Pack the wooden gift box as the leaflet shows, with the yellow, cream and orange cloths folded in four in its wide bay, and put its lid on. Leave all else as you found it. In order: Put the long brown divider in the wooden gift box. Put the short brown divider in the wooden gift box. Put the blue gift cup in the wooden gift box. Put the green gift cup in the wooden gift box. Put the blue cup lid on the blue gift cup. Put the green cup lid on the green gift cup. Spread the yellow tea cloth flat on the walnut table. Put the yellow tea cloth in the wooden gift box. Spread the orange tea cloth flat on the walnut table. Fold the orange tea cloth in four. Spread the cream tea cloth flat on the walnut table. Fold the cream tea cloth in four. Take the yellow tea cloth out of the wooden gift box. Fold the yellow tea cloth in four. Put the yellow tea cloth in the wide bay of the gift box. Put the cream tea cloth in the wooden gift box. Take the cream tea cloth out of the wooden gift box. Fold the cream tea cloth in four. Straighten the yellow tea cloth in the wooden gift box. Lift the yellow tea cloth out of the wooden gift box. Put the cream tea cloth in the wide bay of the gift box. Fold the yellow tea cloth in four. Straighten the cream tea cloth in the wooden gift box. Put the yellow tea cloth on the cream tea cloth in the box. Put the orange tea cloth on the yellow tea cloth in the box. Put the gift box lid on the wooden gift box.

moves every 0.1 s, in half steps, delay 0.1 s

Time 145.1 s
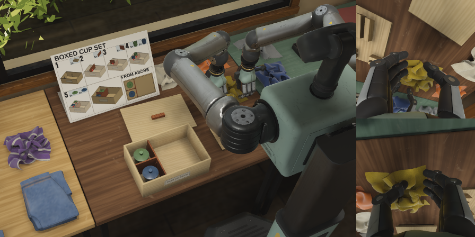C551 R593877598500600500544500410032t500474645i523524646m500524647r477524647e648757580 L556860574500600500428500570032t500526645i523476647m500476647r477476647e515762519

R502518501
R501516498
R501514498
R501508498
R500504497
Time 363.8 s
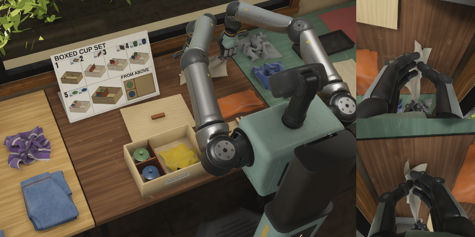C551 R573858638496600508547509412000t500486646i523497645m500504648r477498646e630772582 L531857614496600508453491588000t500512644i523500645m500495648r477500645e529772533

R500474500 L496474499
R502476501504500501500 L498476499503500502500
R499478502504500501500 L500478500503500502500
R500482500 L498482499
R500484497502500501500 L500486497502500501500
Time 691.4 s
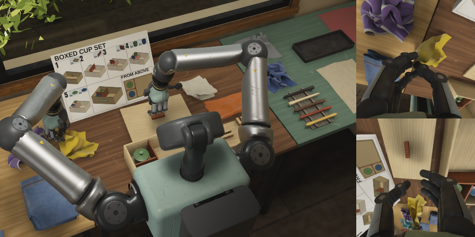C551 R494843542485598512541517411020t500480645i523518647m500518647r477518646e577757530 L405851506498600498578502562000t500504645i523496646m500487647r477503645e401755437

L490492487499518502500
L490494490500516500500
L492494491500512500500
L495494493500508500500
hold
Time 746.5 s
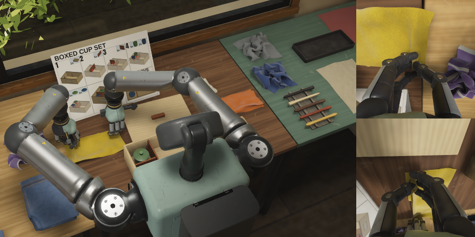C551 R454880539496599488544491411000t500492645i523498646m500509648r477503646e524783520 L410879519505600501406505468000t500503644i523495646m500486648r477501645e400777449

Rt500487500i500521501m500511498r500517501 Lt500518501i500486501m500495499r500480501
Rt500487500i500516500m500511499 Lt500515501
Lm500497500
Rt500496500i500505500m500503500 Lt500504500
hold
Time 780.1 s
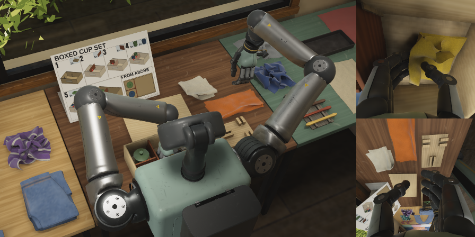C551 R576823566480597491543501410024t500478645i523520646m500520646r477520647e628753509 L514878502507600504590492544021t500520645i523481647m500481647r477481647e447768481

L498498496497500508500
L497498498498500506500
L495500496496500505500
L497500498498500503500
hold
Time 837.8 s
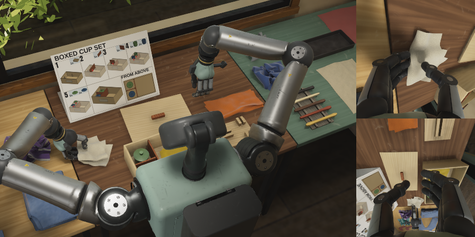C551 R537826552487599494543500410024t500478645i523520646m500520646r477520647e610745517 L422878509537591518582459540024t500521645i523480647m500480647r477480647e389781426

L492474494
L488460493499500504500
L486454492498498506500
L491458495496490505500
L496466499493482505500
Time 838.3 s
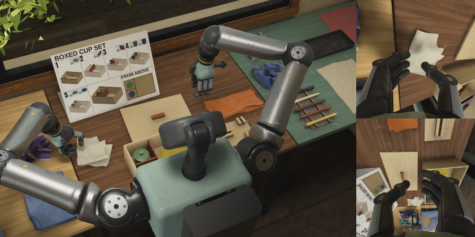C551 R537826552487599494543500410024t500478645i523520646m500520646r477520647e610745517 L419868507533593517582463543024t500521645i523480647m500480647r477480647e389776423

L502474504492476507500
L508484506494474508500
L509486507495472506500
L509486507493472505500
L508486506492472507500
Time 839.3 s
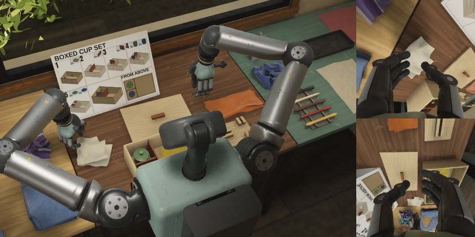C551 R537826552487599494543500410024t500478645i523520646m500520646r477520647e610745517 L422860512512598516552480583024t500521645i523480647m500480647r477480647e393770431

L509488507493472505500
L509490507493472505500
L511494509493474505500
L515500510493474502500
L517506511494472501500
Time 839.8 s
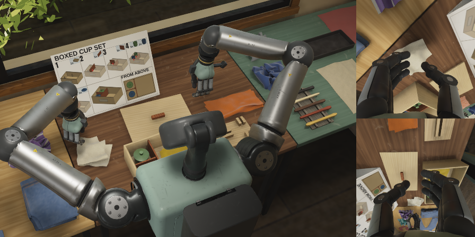C551 R537826552487599494543500410024t500478645i523520646m500520646r477520647e610745517 L424859514504599512529487595024t500521645i523480647m500480647r477480647e397768438

L514508511494470501500
L514506511493470499500
L517506511494472498500
L517508511496472499500
L517508511494472501500
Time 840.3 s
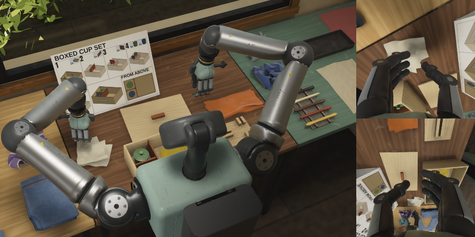C551 R537826552487599494543500410024t500478645i523520646m500520646r477520647e610745517 L428861518502600507501493600024t500521645i523480647m500480647r477480647e401770446

L517508511493472499500
L514508511493472499500e522502533
L514508511494472501500e525492530
L514506511496472499500e526488528
L514506508496474499500
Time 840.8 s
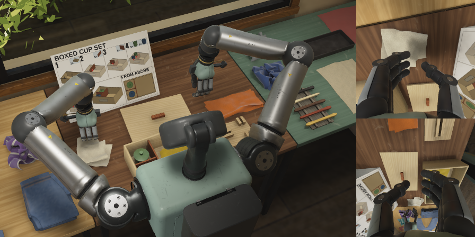C551 R537826552487599494543500410024t500478645i523520646m500520646r477520647e610745517 L432864521501600501474499596024t500521645i523480647m500480647r477480647e407769454

L512506507496478499500
L511506506496480499500
L508502506497484500500
L505502504499490502500
L504502501500492500500
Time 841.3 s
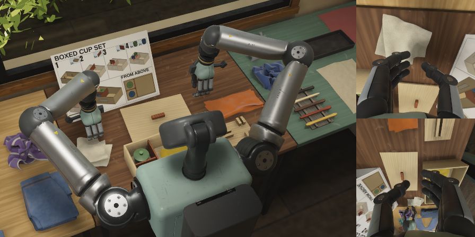C551 R537826552487599494543500410024t500478645i523520646m500520646r477520647e610745517 L435865524501600498458502591024t500521645i523480647m500480647r477480647e410770459

hold
hold
hold
hold
L501502498
L501508498
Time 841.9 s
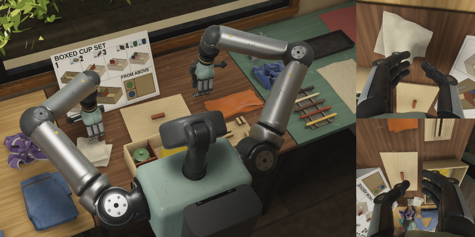C551 R537826552487599494543500410024t500478645i523520646m500520646r477520647e610745517 L435866524501600498456502590024t500521645i523480647m500480647r477480647e410771459

L500516500
L497522500498500499500
L500528500
L500532500
L500532500
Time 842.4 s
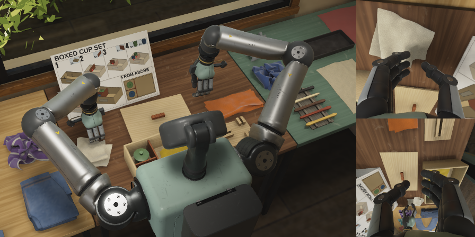C551 R537826552487599494543500410024t500478645i523520646m500520646r477520647e610745517 L435873524502600497456503590024t500521645i523480647m500480647r477480647e410775461

L500532500
L500530500
L498526499
L500522497
L500516497
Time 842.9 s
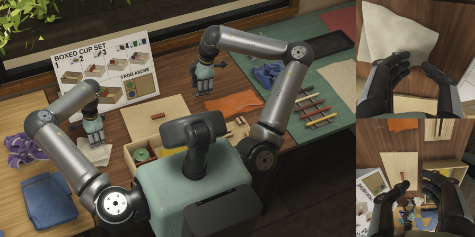C551 R537826552487599494543500410024t500478645i523520646m500520646r477520647e610745517 L435881525502600497456503590024t500521645i523480647m500480647r477480647e410779462

L501512498
L501508498500500500500
hold
hold
hold
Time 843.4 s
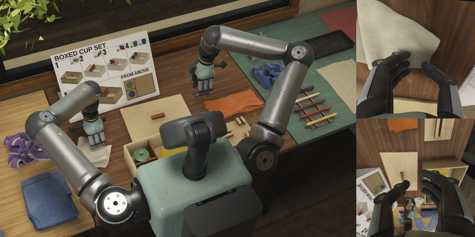C551 R537826552487599494543500410024t500478645i523520646m500520646r477520647e610745517 L435882525502600497456504590023t500521645i523480646m500480646r477480647e411780463

Lt500499500i500500501m500501500r500502500
Lt500496500i500503501m500505500r500505500
hold
Lt500496500i500504500r500505500
Lt500496500i500504500m500505500r500505500
L498504499t500496500i500504500m500505500r500505500
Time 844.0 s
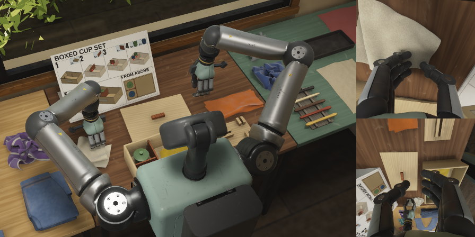C551 R537826552487599494543500410024t500478645i523520646m500520646r477520647e610745517 L435882525501600497456504590015t500517645i523483646m500485646r477486647e411780463

Lt500496500r500505500
Lt500496500i500503501m500505500r500505500
Lt500496500i500503501m500505500r500505500
Lt500496500i500503501r500505500
Lt500496500i500504501m500505500r500505500
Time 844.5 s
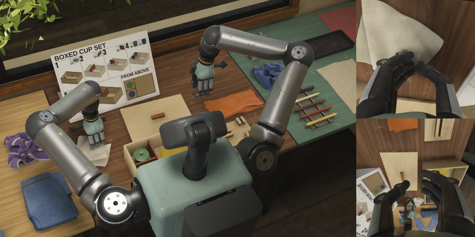C551 R537826552487599494543500410024t500478645i523520646m500520646r477520647e610745517 L435882525502600497456504590003t500512645i523488646m500491647r477493647e411780463

Lt500496500i500504501m500505500r500506500
Lt500496500i500504501m500505500r500506500
Lt500496501i500504501m500506500
Lt500495500i500504500m500506499
Lt500495500i500505501
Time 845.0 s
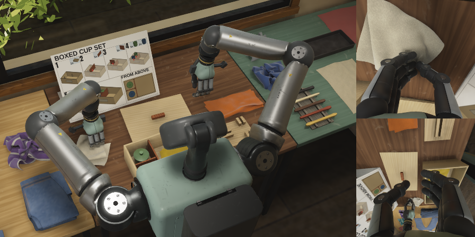C551 R537826552487599494543500410024t500478645i523520646m500520646r477520647e610745517 L435882525501600497456504590000t500508646i523494646m500495647r477500647e411780463

Lt500493499i500505500
Li500505500m500505499
Lt500494497i500501499m500505498r500501499
Lt500491495i500502498m500507497r500503498
Lt500489495i500502499m500509497r500504498
Li500502499
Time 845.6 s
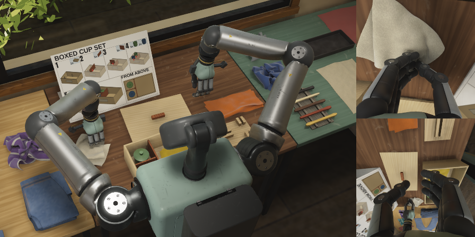C551 R537826552487599494543500410024t500478645i523520646m500520646r477520647e610745517 L435882525502600497456503590000t500507646i523499646m500494648r477501646e411780463

hold
hold
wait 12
L499496494
L499486494
L498476496
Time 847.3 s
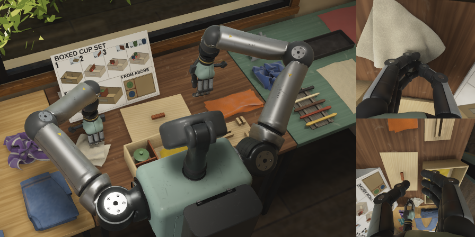C551 R537826552487599494543500410024t500478645i523520646m500520646r477520647e610745517 L435881525502600497456503590000t500505646i523500645m500493649r477504645e410780462

L497468495e504478498
L497468495
L498474496
L500486497
Lt500501500i500496502m500504498r500493502
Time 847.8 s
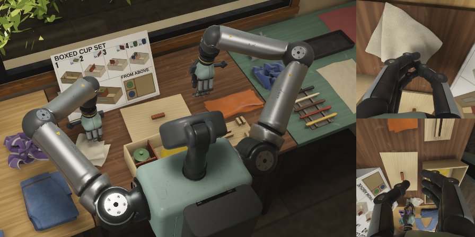C551 R537826552487599494543500410024t500478645i523520646m500520646r477520647e610745517 L434874524502600497456503590000t500505645i523500645m500493649r477504645e410775461

Lr500492502
L500498497t500500499m500504497
L500498497t500499499
Li500499500m500503498
Lt500497499
Lm500504499
hold
hold
Lt500498499m500504498
hold
hold
hold
hold
Lr500501500
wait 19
Lt500499499
Lm500503499
hold
Lt500498499i500501500
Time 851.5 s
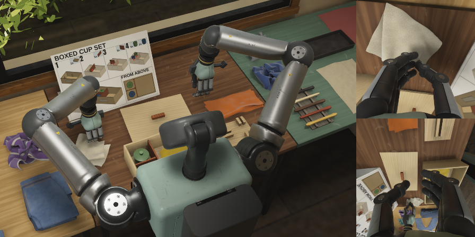C551 R537826552487599494543500410024t500478645i523520646m500520646r477520647e610745517 L434874524502600497456503590000t500507645i523497646m500493648r477497646e410775461

Lm500504498r500500499
Lt500497498
Lt500497499
hold
Li500500499
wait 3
Lt500497498
hold
hold
L498498499500504500500
L498496499500510500500t500502500i500496501m500499499r500496501
L497496498500514500500t500512500i500487501m500491499r500487501
L494496498500518500500t500517500i500482501m500487499r500482501
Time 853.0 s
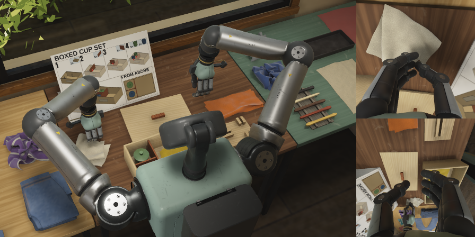C551 R537826552487599494543500410024t500478645i523520646m500520646r477520647e610745517 L434874524502600497461504592000t500507645i523496646m500492647r477496646e410774461

L494494498500524500500t500516500i500484500m500486500r500484500
L494494498502528501500i500490500m500491500r500490500
L493494499502528501500t500505500
L491494498500530500500
L491494498500530500500
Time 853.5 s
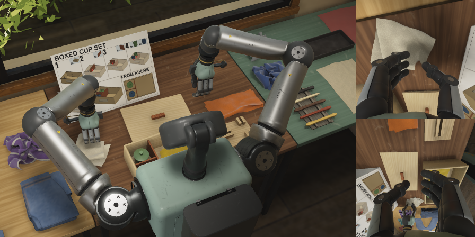C551 R537826552487599494543500410024t500478645i523520646m500520646r477520647e610745517 L432873524501600497481503598028t500524645i523479646m500478647r477478647e411773460

L491494498502528501500
L493494499502528501500
L493494499500530500500
L492494497500530500500
L492494497500528500500
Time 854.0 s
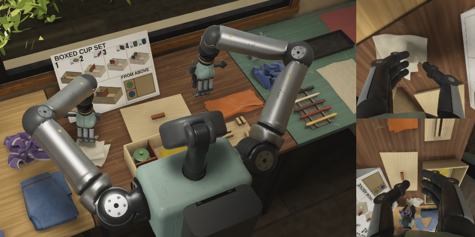C551 R537826552487599494543500410024t500478645i523520646m500520646r477520647e610745517 L430872525500600497512503599028t500524645i523478647m500478647r477478647e411770460

L491492498500528500500
L493492499502530501500
L493494499502530501500
L492494497500528500500
L491494498500528500500
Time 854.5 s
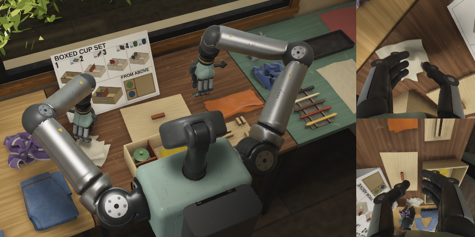C551 R537826552487599494543500410024t500478645i523520646m500520646r477520647e610745517 L428870525499600498540503592028t500524645i523478647m500478647r477478647e412767459

L491494498500530500500e497506500
L493494499500530500500
L494498498500530500500
L496500499500528500500
L493502499500528500500
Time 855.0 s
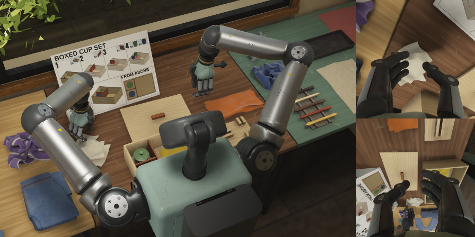C551 R537826552487599494543500410024t500478645i523520646m500520646r477520647e610745517 L426870525498600498564503577028t500524645i523478647m500478647r477478647e412767459

L493502499503528500500e497508500
L493502499503530500500e493514499
L493502499500530500500
L493502499500528500500
L496502499500528500500
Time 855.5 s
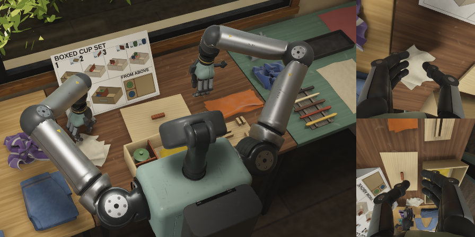C551 R537826552487599494543500410024t500478645i523520646m500520646r477520647e610745517 L424871525498600499583502556028t500524645i523478647m500478647r477478647e411768459

L496502499500528500500
L494502501502530501500e499512504
L493502499502530501500
L493502499500528500500e498512503
L493502499500530500500
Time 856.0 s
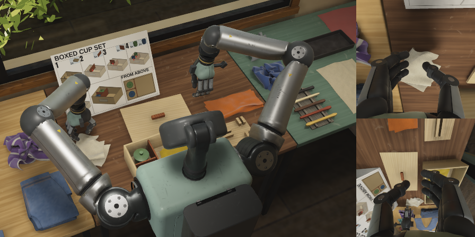C551 R537826552487599494543500410024t500478645i523520646m500520646r477520647e610745517 L422872526498600499595502531028t500524645i523478647m500478647r477478647e410769459

L494504498500530500500
L496502499500528500500
L494500501500526500500
L494500501500522500500
L496500499500518500500
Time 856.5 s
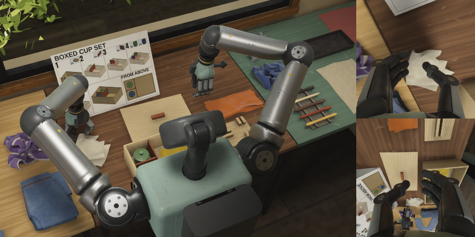C551 R537826552487599494543500410024t500478645i523520646m500520646r477520647e610745517 L420872526498600499600502505028t500524645i523478647m500478647r477478647e410769459

L498500499501516498500
L498500499503512500500
L498500496502508501500
L500500497
hold
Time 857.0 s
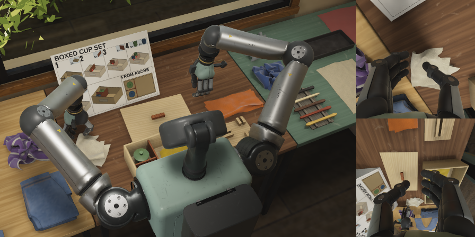C551 R537826552487599494543500410024t500478645i523520646m500520646r477520647e610745517 L420873526498600500600502493028t500524645i523478647m500478647r477478647e410768458

hold
L500498497
hold
hold
L500498497
hold
L500498497
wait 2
L499506494
L501514493
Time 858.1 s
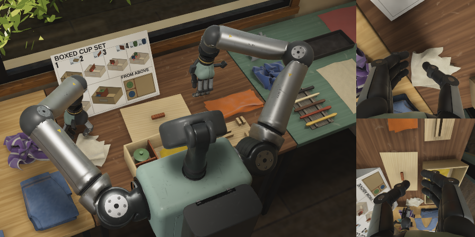C551 R537826552487599494543500410024t500478645i523520646m500520646r477520647e610745517 L419873526498600500600502493028t500524645i523478647m500478647r477478647e410769458

L500522490
L499524492
L501526493
L501526496
L500522497
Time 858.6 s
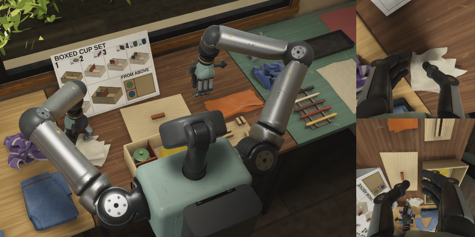C551 R537826552487599494543500410024t500478645i523520646m500520646r477520647e610745517 L419880525498600500600502493028t500524645i523478647m500478647r477478647e409773459

L501512498
L501506498
hold
Lt500500501
hold
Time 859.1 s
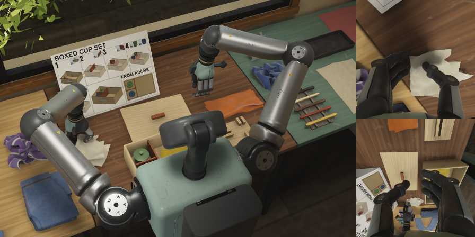C551 R537826552487599494543500410024t500478645i523520646m500520646r477520647e610745517 L419882525498600500600502493027t500523645i523478646m500478647r477478647e409774459

Li500502500m500502500r500502500
Lt500496500i500505500m500505500r500505500
Lt500495500
Li500505500m500505500r500505500
Lt500495500i500505500m500505500r500505500
Lt500496500i500505500m500505500r500505500
Lt500496500i500505500m500505500r500505500
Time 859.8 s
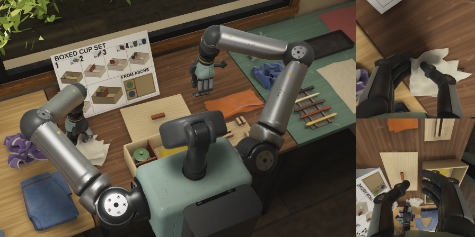C551 R537826552487599494543500410024t500478645i523520646m500520646r477520647e610745517 L420882525498600500600502493015t500518645i523485647m500485647r477485647e409774459

Lt500496500i500505500m500505500r500505500
Lt500496500i500505500m500505500r500505500
Lt500496500i500505500m500505500r500506500
Lt500496500i500505500m500506500r500506500
Lt500496500i500505500m500506500r500506500
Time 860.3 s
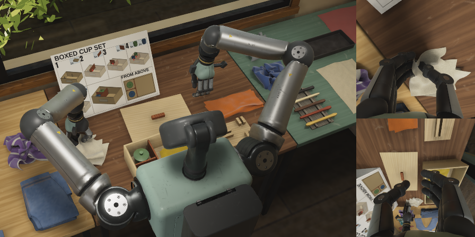C551 R537826552487599494543500410024t500478645i523520646m500520646r477520647e610745517 L420882525498600500600502493005t500514645i523491647m500490647r477491647e409774459

Lt500496500i500505500m500506499r500506499
Lt500495500i500505500m500507499r500506499
Lt500495500i500505500m500507499
Lt500497499i500501499m500504498r500502499
Lt500493497i500503498m500507497r500503498
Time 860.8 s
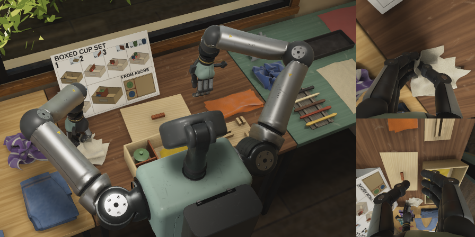C551 R537826552487599494543500410024t500478645i523520646m500520646r477520647e610745517 L419882525498600501600502493001t500512646i523498646m500493648r477498646e409774459

Lt500490496i500504498m500508496r500505498
hold
L501502496
hold
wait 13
L501494496
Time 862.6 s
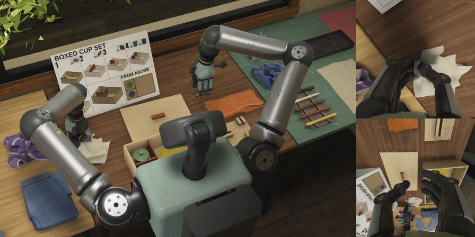C551 R537826552487599494543500410024t500478645i523520646m500520646r477520647e610745517 L419882525498600501600502493000t500510645i523502645m500493648r477501645e409774459

L502484497
L501474498
L501468498
L502464497
L502468497
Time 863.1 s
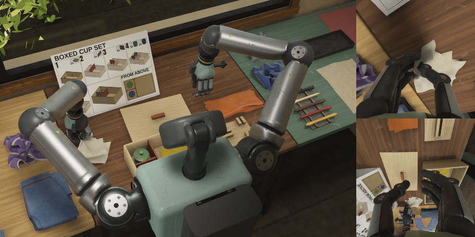C551 R537826552487599494543500410024t500478645i523520646m500520646r477520647e610745517 L420876525498600500600502493000t500510645i523502645m500493648r477502645e409770458

L501472498
L501482498498500499500
L501490498
hold
L501498498
